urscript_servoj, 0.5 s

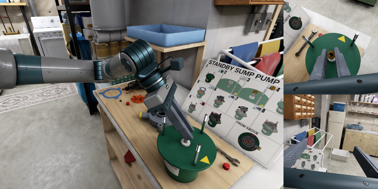R joints 46 74 8 142 -116 72 47, 520 -382 536, 98 19 -7, 18 -98 -3, 128. L joints 70 19 -64 118 -122 86 37, 577 -84 176, 37 -47 -80, -79 -61 0, 20. Torso joints 661. Base. Camera 298 -293 491, 44 74 -50, 86 -52 -1
servoj([0.7994, 1.2998, 0.1466, 2.4722, -2.0231, 1.2640, 0.8229]) # right
rq_move(0) # right
servoj([1.2184, 0.3244, -1.1234, 2.0676, -2.1380, 1.5026, 0.6406]) # left
rq_move(215) # left
set_torso([0.661])
set_base([0.000, 0.000, 0.0000])

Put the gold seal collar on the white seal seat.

servoj([1.1971, 0.3285, -1.1364, 2.0677, -2.1619, 1.4879, 0.6356]) # left
rq_move(255) # left
set_base([0.000, 0.000, -0.0005])
